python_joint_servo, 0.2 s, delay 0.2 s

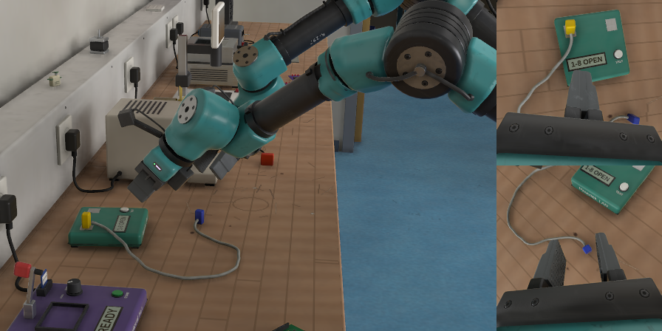R joints -7 46 81 40 26 97, 769 -94 115, 48 60 -64, 78 -62 1, 41. L joints -15 57 77 -62 19 -130, 871 39 110, 63 -15 -76, -23 -97 0, 0. Camera 566 1347 623, 8 -94 -33, -99 -10 3
right.servo_j([-0.125, 0.798, 1.417, 0.704, 0.450, 1.698])
right.gripper.move(0.041)
left.servo_j([-0.268, 0.987, 1.352, -1.078, 0.330, -2.271])
left.gripper.move(0.000)

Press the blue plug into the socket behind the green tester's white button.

right.servo_j([-0.122, 0.818, 1.394, 0.705, 0.476, 1.679])
left.servo_j([-0.266, 1.000, 1.339, -1.074, 0.330, -2.278])
